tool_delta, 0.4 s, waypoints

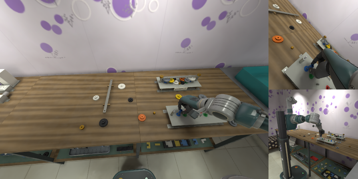R 264 496 289, -2 100 3, -32 -3 95, 2, tips 16 35 124, 16 59 125, 7 45 63, -10 43 56, -22 42 51. Base. Camera 592, 0 74 67, 100 0 0

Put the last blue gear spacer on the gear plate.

R500500524500500500498t500502499i500498499m500500500r500500500l500500500 B500500500
